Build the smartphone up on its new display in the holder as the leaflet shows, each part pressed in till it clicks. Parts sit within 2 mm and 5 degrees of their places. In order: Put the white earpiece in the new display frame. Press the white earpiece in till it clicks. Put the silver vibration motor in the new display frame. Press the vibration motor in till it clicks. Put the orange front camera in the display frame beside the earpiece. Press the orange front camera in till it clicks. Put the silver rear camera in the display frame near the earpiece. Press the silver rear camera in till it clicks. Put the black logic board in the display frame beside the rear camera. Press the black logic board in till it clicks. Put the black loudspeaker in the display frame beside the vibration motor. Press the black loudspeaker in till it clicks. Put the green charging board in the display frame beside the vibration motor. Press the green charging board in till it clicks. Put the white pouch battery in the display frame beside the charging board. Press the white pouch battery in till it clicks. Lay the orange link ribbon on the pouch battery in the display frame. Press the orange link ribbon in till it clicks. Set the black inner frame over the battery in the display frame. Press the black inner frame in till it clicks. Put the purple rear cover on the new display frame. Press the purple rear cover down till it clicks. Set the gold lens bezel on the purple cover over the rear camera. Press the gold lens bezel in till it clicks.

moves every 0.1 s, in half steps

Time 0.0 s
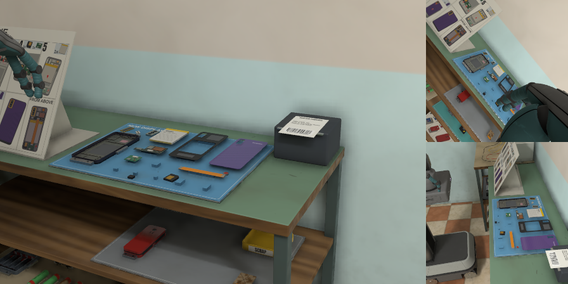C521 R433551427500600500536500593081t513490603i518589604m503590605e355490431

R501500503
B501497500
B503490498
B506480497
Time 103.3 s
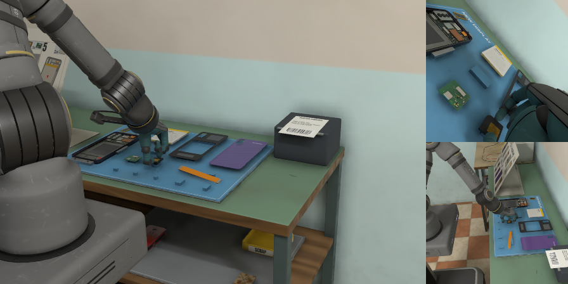C521 R473609505501600502544497590010t514523591i515554591m506537555e424504446

R480470506503474499500e509478476
R453472515504452497500
R430474522505434498500
R409480530507418499500
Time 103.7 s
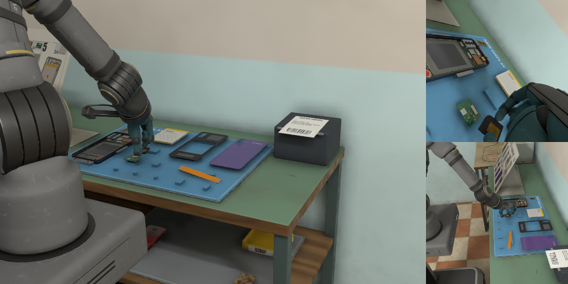C521 R466605507502600505522495597010t514523591i515554591m506537555e426501442

R395486535508408502500e504502506
R388494536510402502500e496516522
R385500537509400504500e490528535
R393504534508402506500e492536545
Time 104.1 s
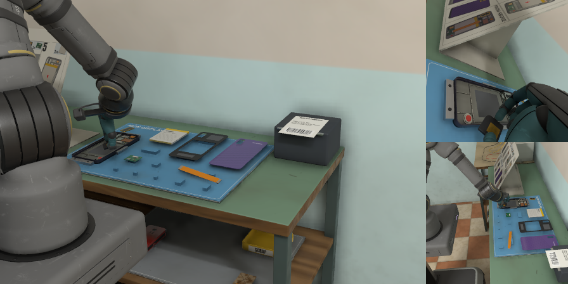C521 R445603514497599511460489591010t514523591i515554591m506537555e425502444

R406508531506404505500
R422512525506410507500
R440514520504420506500
R460514514502438505500
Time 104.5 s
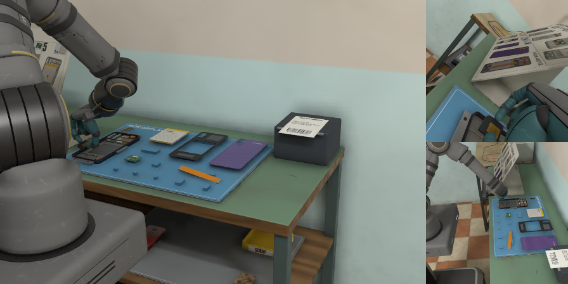C521 R431605519489599509420485558010t514523591i515554591m506537555e425510453

R476512509503458504500
R488508503501478503500
R497502501501490503500
R500500500
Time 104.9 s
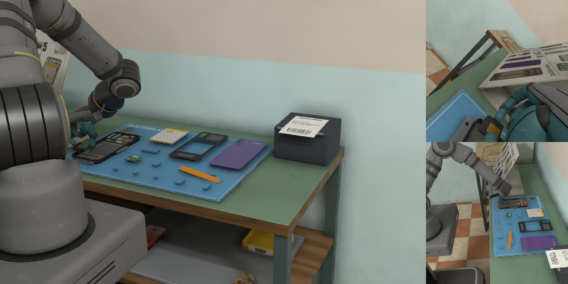C521 R429607519486599508413484546010t514523591i515554591m506537555e426514457

hold
hold
R502508501485498508500
R504516502474494514500
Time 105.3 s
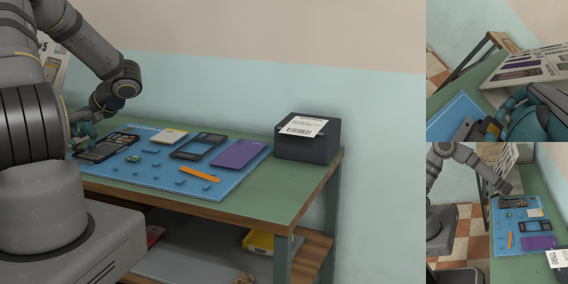C521 R428607519483599504413483546010t514523591i515554591m506537555e426514458

R505522503470494517500
R504518500479496512500
R503514499489498508500
R501508498i500497499
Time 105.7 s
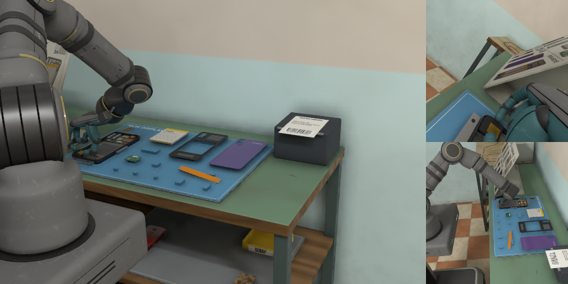C521 R429611519477597492413483546010t514523591i515554591m506537555e429521463

Rt500501500i500499500
R500500500500500500500t500499500i500501500
Rt500498500
R502500501t500497500i500502500
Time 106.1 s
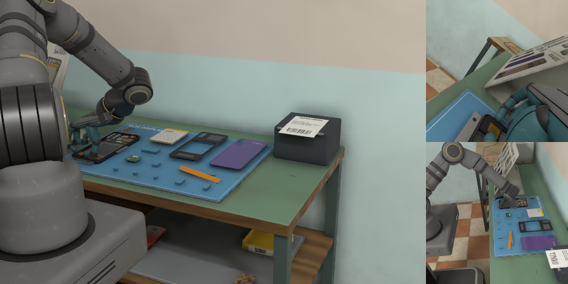C521 R428611519476597491413483546012t514521591i515555592m506537555e429522464

Ri500503500m500500501
Rt500499500m500500504
Ri499502500m500500505
Rm500500505
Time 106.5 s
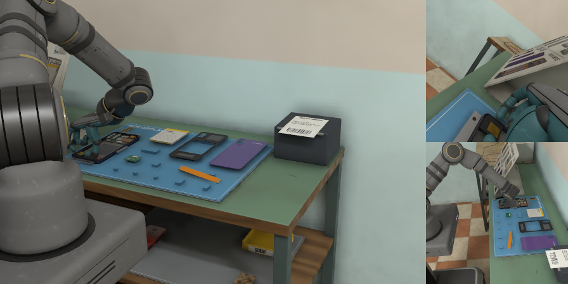C521 R429611519476597491413483546015t514520591i515558592m506537559e429522464

Rm500500504
hold
hold
R501492498
R498486499502500496500i500501500
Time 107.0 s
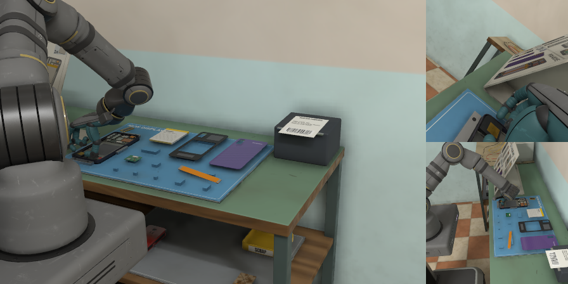C521 R428611519476597491413483546015t514520591i514558592m506537562e429522464

R479484503510500474500e455472468
R460490505518500453500
R463496504517500455500
R484500501
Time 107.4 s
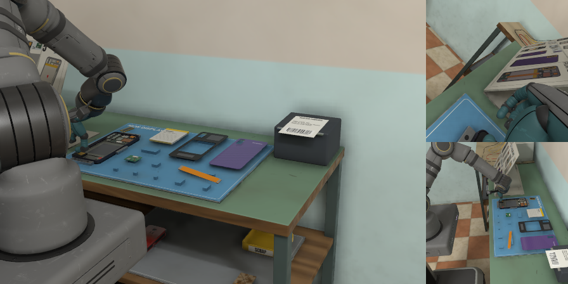C521 R424609520498600499411499545015t514520591i514559592m506537562e420516457

R503506499
R506510501
R503512499
R502508501
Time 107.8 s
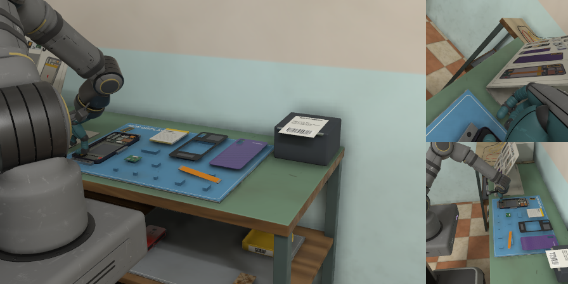C521 R424611520500600500411500545015t514520591i514559592m506537562e419516457

R504506500
R504508500
R504510500t499499500
R504512500t499499501
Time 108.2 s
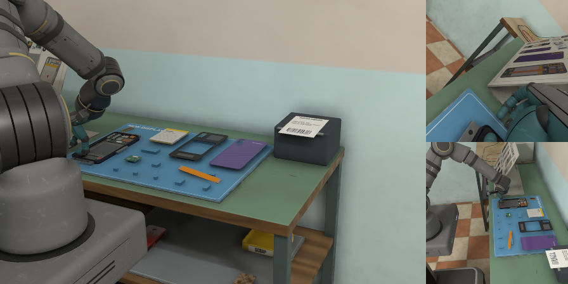C521 R425612520500600500411500545015t514521589i514559592m506537562e420517457

R504516500
R503516499
R502516501t499498502
hold
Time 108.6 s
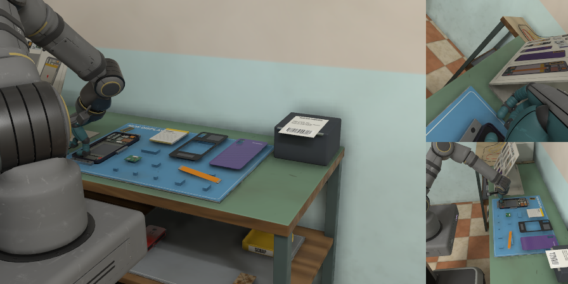C521 R425612520500600500411500545014t514521588i514559592m506537562e420517458

Rt499497504
hold
Rt499497504
Rt499496505
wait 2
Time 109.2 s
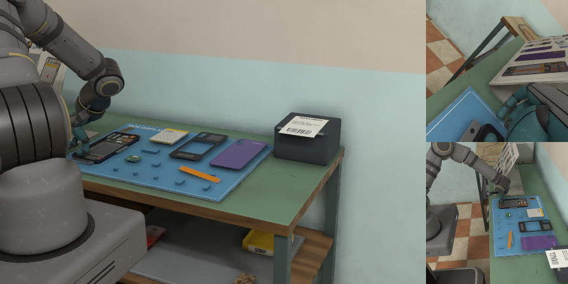C521 R425612520501600500411500545014t514521589i514559592m506537562e419517457

Rt498495505
hold
R503506499t498495505
R503490499
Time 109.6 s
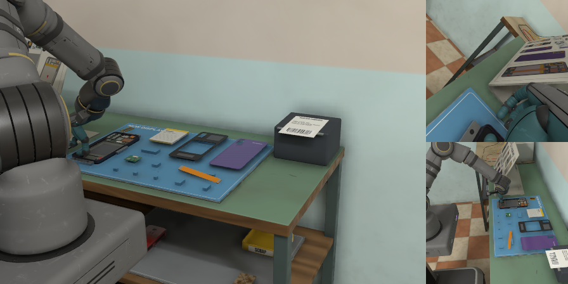C521 R424612520501600500411501545015t514521590i514559592m506537562e419517457

R510476498t497488505i499505500
R522462495t498487504
R549458490t500494499
R585462480501500503500t502502496
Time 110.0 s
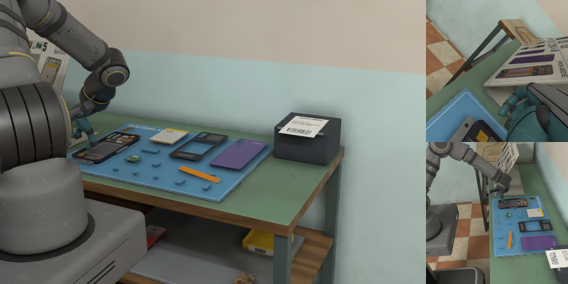C521 R429606519500600500411500545028t512510594i513564592m506537562e421514455

R614472474t502505496
R630484468501500503500e549500518
R623496469t500502499
R608506473499500502500
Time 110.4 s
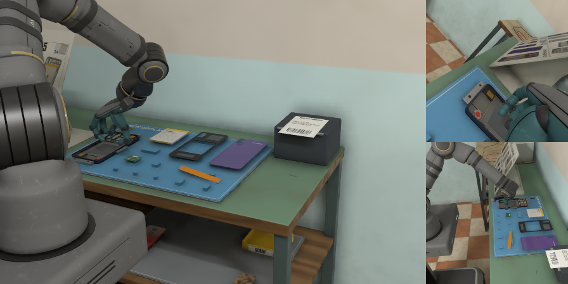C521 R450603514499600501411498545023t514514591i513564592m506537562e429513458

R583512479499500502500
R555516486
R530514492
R512508497
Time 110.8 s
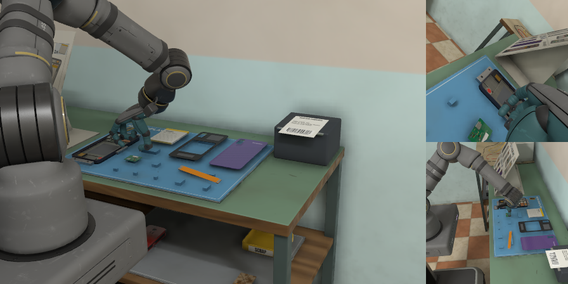C521 R459606512498600501411498545023t513515590i513564592m506537562e435516461

hold
hold
R500510500
R500520500502502501500
R502528501
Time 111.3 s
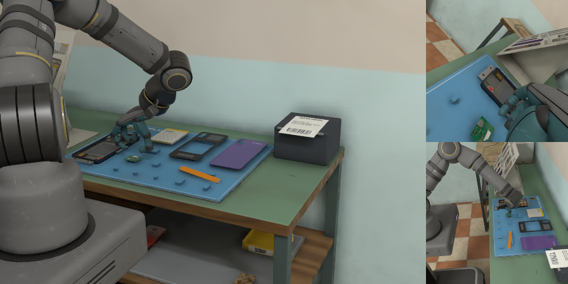C521 R460607512498600501411498545023t513515590i513564592m506537562e436516462

R502526501
R502520501
R500512500
hold
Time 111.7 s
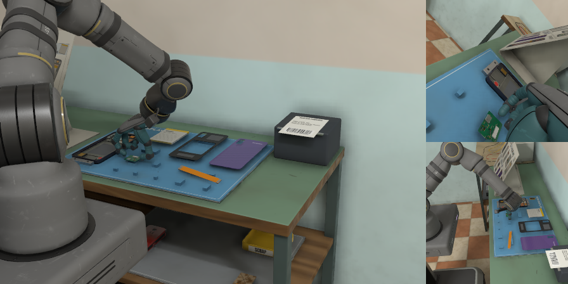C521 R460611512498600501411497546023t513515590i513564592m506537562e436518463

hold
hold
Rt501504500i501495500
hold
Ri501495500
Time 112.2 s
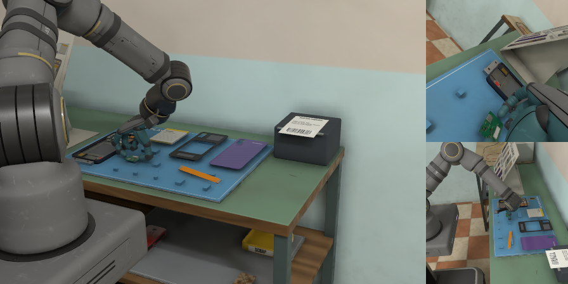C521 R459611512498600502411497546019t514517591i514560592m506537562e436519463

Rt500502500i500495500
Rt500502500i500495500
Rt499499500i500499500
Rt500502499i501498498m500500499
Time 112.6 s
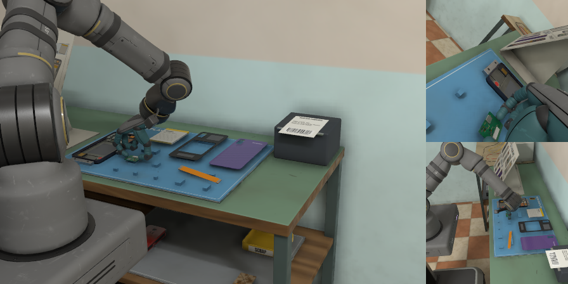C521 R459611512498600502411497546017t514518591i514557592m506537562e436518463

Ri501497498m500500497
Rt501505499i501496499
Ri500495499m500500497
Rt500503499m500500497
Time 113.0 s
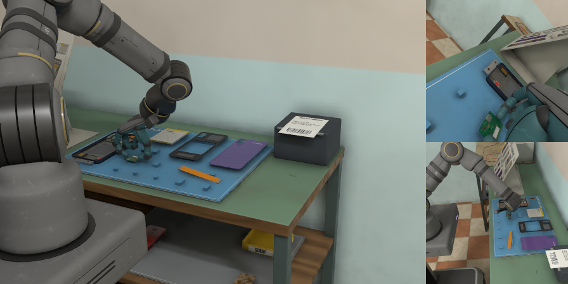C521 R460611512498600502411497546016t514519591i515558592m506537559e436518463

hold
Rm500500497
hold
R502496501
R503488499m500501498
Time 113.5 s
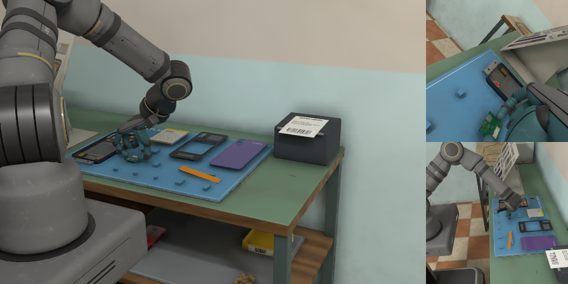C521 R460611512498600501411497546016t514519591i514558592m506537555e436518463

R493478501
R479468501
R450466507500498500500
R418470515e455476472
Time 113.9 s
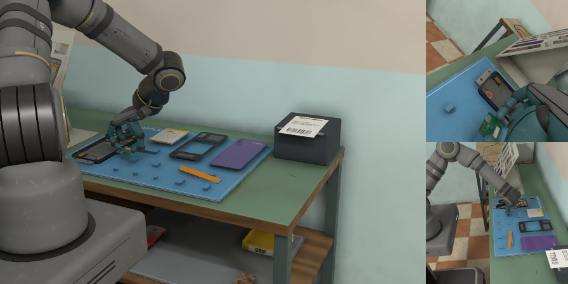C521 R454606513498600502411497545016t514519591i514558592m506538554e434515461

R398482516e449482472
R396496515499498502500
R417506512
R445512509
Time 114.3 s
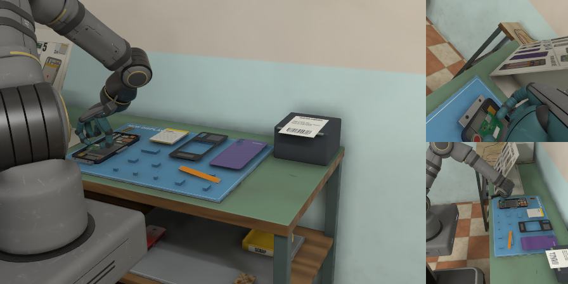C521 R438605515498600501410497544016t514519591i514558592m506538554e426513456

R471512506502498501500
hold
hold
hold
hold
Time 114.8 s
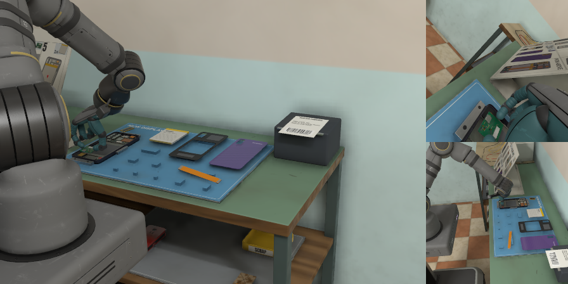C521 R435607516497600502410497544016t514519591i514558592m506538554e425513456

R503508499493500506500
R503516499489500510500
R504520500486500511500
R504518502491500509500
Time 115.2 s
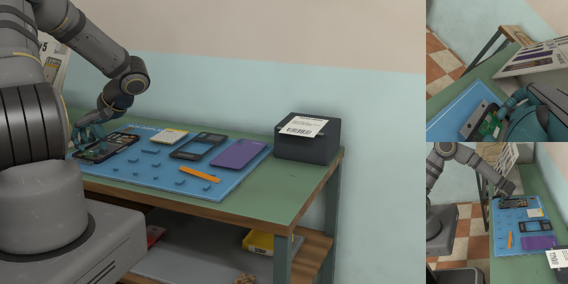C521 R435609516492600496410495544016t514519591i514558592m506538554e426516459

R502512501495500506500
R501510498t499502499i501496498
Rt500501500i500499500
Rt500499500i500501500
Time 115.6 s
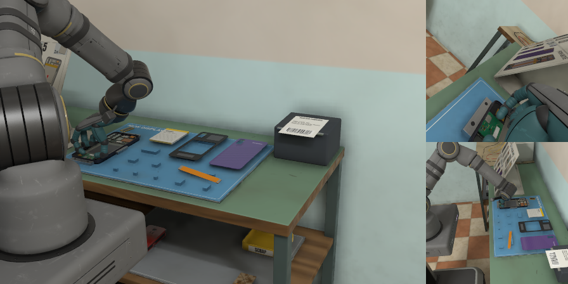C521 R435611516490599494410494544016t514519591i514558592m506538554e427518461

R502500501t500498500
Rt500497500i500502500
Rt500497500i500503500
Rt499496500
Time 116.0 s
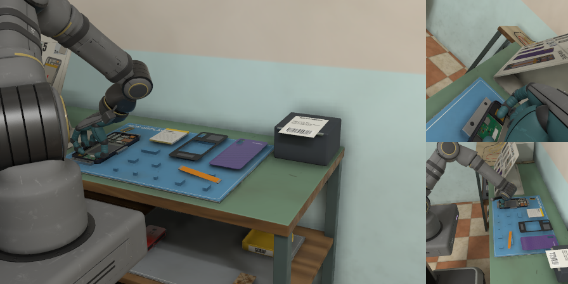C521 R435611516490599494410494544019t514517590i514561592m506538554e427518461

hold
R503500499
Rt500498501
Rt500498501
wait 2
R503494499
R508488497501500498500t499496500i499503499m500500501
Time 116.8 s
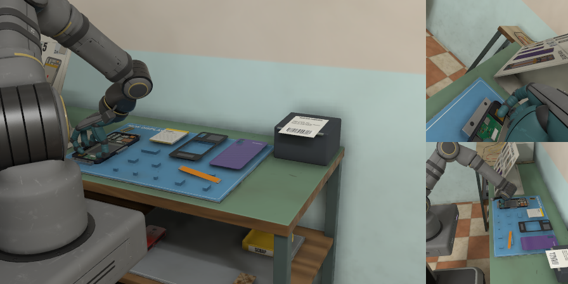C521 R435611516491599494410494544022t514515591i514561592m506538554e427518461

R527488490507500490500t499496500m500499504
R545492484511502481500t499500500m500500505
R538498485510502483500t500502500m500500505
R517500492507502490500m500500505
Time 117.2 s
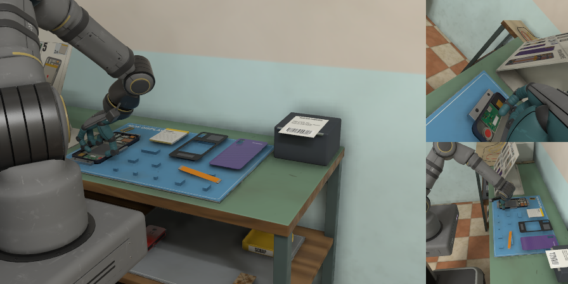C521 R441609514499600499411499545025t513513591i513564591m506537559e427515458

R501506498
R497512501
R500518500
R502522501
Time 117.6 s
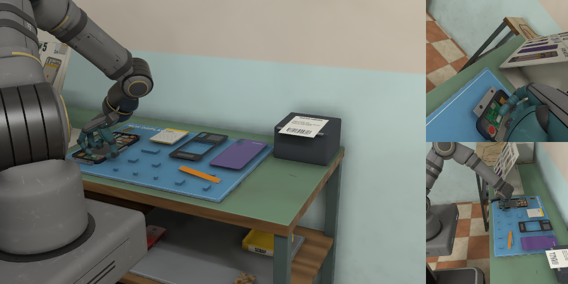C521 R441611514500600500411500545024t513514591i513564591m506537562e426515458

R503522499
R503522499
R504520497i500500503
hold
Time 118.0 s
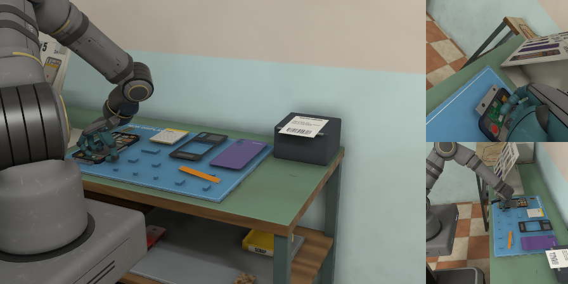C521 R440613514499600501411499545024t513514591i514564588m506537562e427516459

Ri499501505
Ri499501506
Ri499502506
hold
Ri499503507
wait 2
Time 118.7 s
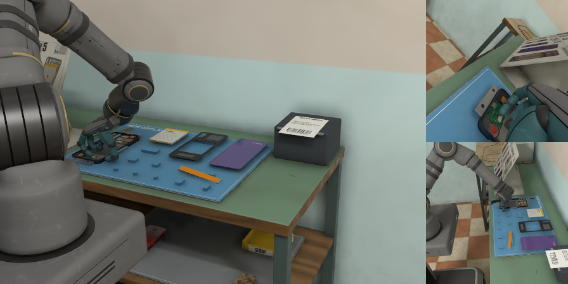C521 R440612514498600501411498545023t513514591i514563590m506537562e427516459

R504502497i499504506
R505486498497502496500t500498500i499507506e489494490
R511474505497512496500t499493502i498515507
R517468515499526497500t499488508i499522509
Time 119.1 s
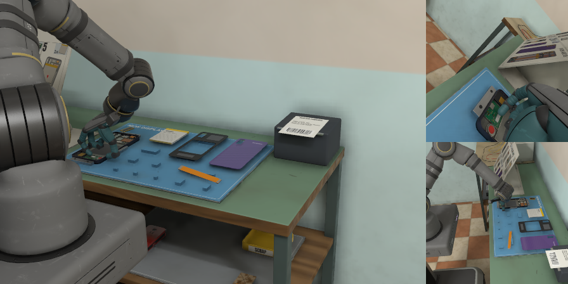C521 R441610514499600500412499547029t513512591i513570596m506537562e426515458

R537464530499548497500t500486512i501518508
R558464547500568500500t501484510i501508505
R579470563500584500500t502487505i501503501
R589476573500594500500t500492501
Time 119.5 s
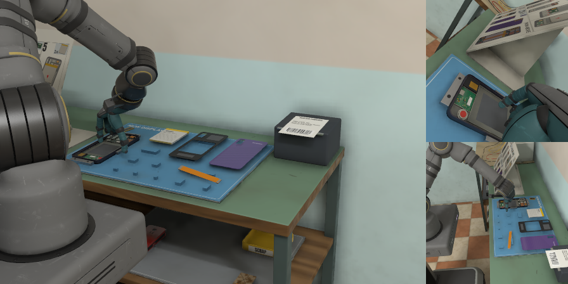C521 R449604521500600500433500575056t514493604i513587604m506537562e427512456

R594484577500598500500t499496500
R596488578500600500500e490528522
R591494574501600498500
R583498568501598498500
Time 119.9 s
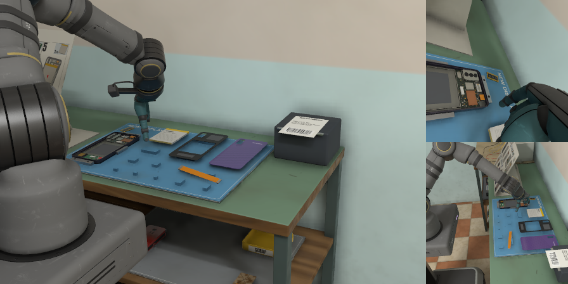C521 R466602534499600499487501599061t513490603i513589604m506537562e426516459

R568504556504590497500
R554506545504580497500
R536508532503562499500
R523508522501544498500
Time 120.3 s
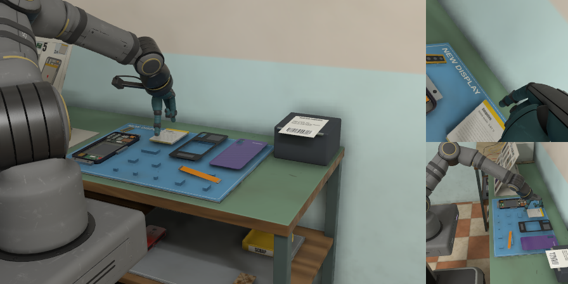C521 R476603543500600500536501593060t513490603i513589604m506537562e422524463

R513508510
R505504503501510498500
hold
hold
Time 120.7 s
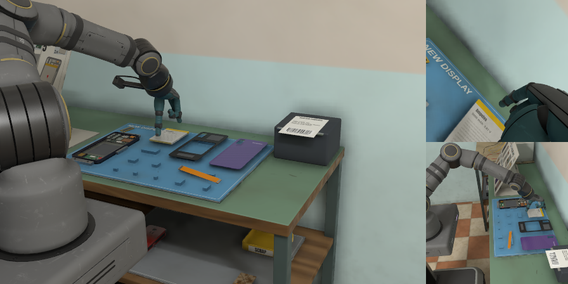C521 R477604544500600500545500589061t513490603i513589604m506537562e420528464

hold
R502500501
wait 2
Rm500499503
Ri502500500m499502517
Ri504500500m498519535
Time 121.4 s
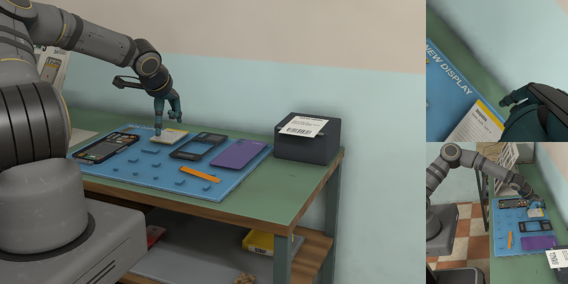C521 R477604544500600500545500589060t513490603i513589604m505536567e420528464

Ri504500500m498540537
Rm499550525
Rm500530509
Rm500518501
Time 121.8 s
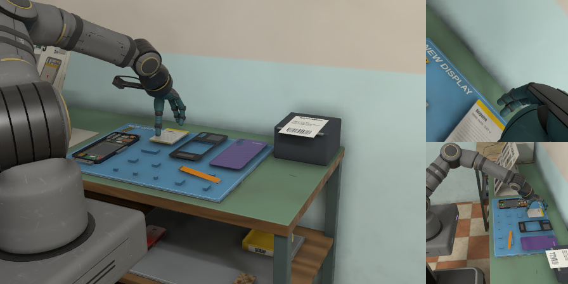C521 R477604544500600500545500589081t513490603i517589604m503582606e420528464

Rm500508500
Rm500506500
hold
hold
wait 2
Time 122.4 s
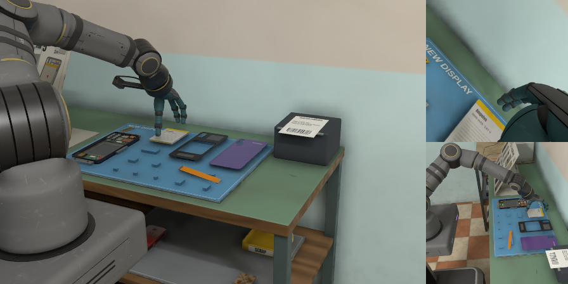C521 R477604544500600500545500589081t513490603i517589604m503590605e420528464

R501510498
R500520496
R500528496499500502500
R499526497
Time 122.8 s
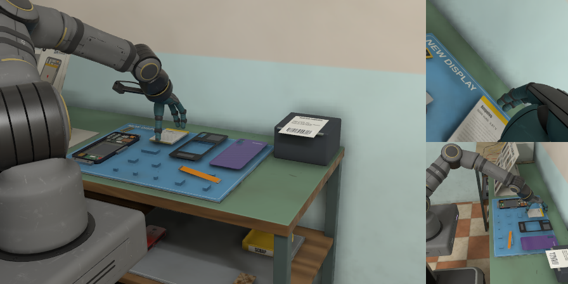C521 R477607544500600500545500589081t513490603i517589604m503590605e421528465

R500518500
R500510500
hold
R501502498
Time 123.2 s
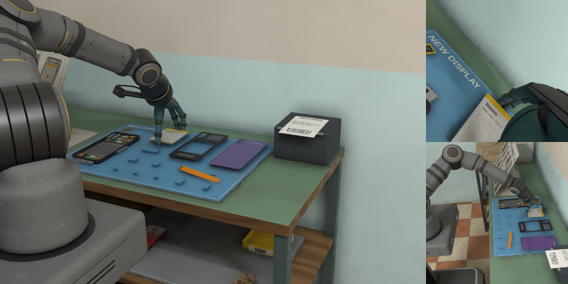C521 R477609544500600500545500589081t513490603i517589604m503590605e421529465

hold
Rt500509502i500490502m500495500
hold
Rt500508501
Rt500502501i500498501m500496500
